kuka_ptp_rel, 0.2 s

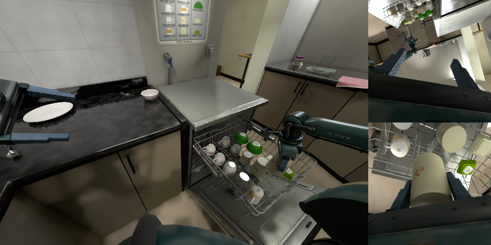R joints 50 89 -66 102 -98 84 148, 328 -511 760, -15 -10 -98, 72 -69 -4, 66. L joints 80 79 -59 118 136 -56 107, 405 185 1067, 25 -87 -43, 87 0 49, 92. Torso joints 282. Base. Head -14 37. Camera 114 -21 1224, 78 -19 -60, -24 -97 0

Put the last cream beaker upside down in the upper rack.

R: PTP_REL {A1 -3.77, A2 -2.39, A3 -2.65, A4 -5.30, A5 -3.30, A6 -5.55, A7 -0.79}
R: GRIP(62.8)
